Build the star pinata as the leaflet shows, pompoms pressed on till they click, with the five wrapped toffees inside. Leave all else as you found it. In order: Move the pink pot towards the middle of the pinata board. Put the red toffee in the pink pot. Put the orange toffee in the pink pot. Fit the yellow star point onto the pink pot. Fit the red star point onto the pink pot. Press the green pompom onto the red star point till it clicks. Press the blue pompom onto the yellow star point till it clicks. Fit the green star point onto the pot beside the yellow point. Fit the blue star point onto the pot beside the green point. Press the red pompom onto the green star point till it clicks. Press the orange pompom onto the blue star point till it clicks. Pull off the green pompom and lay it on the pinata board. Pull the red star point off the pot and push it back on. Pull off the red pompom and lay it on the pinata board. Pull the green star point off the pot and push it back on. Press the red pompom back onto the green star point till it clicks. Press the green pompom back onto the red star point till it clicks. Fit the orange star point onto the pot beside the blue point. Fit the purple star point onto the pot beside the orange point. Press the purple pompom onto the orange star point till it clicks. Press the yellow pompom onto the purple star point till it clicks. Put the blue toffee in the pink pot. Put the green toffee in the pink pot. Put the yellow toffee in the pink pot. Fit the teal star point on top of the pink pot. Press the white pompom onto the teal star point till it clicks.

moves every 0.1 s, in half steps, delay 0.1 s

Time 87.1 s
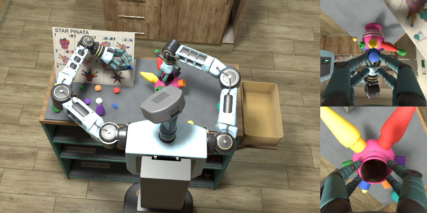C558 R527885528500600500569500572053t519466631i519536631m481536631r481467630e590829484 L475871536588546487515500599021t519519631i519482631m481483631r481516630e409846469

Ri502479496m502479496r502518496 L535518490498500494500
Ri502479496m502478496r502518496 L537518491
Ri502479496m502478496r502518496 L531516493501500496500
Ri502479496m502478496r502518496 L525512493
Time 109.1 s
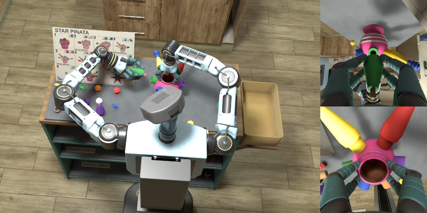C558 R527886527500600501597500476053t518465630i519535631m481535631r481466630e589825482 L490884533587547486515500599025t519520630i519479631m481479630r481521631e411850471

Ri502478495m502478495r502522495 L530516494499500498500
Ri502478495m502478495r502522495 L534518494
Ri502478495m502478495r502522495 L534516494
Ri502478495m502478495r502522495 L528514494
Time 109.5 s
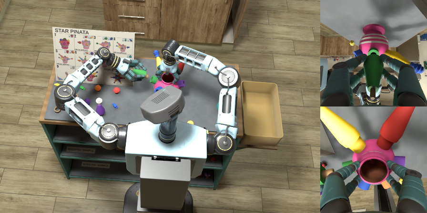C558 R527886527500600501597500476053t518465630i519535631m481535631r481466630e589825482 L494887532588546486515500599025t519520630i519479631m481479630r481521631e412851472

Ri502478495m502478495r502522495 L520510497
Ri502478495m502478495r502522495 L516508498t500490497i500520492
Ri502478495m502478495r502522495 L514506497
Ri502478495m502478495r502522495 L514506497
